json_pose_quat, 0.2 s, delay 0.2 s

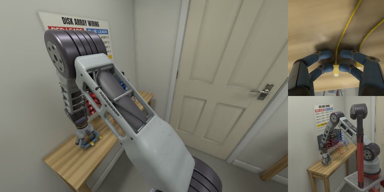R 810 128 822, -5 -1 -100, 24 -97 0, 20, tips 18 -18 131, 18 18 130, -18 14 127, -18 -14 128. Base. Camera 277 132 1414, 65 -56 -51, -65 -76 0
{"arm": {"position": [0.810, 0.128, 0.822], "rotation": [0.002, 0.993, 0.119, -0.026], "gripper": 0.020, "thumb": [0.018, -0.018, 0.131], "index": [0.018, 0.018, 0.130], "middle": [-0.018, 0.014, 0.127], "ring": [-0.018, -0.014, 0.128]}, "base": [0.000, 0.000, 0.000]}

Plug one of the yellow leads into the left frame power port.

{"arm": {"position": [0.810, 0.129, 0.817], "rotation": [0.007, 0.992, 0.119, -0.051], "thumb": [0.018, -0.017, 0.131], "middle": [-0.018, 0.015, 0.129], "ring": [-0.018, -0.016, 0.130]}}
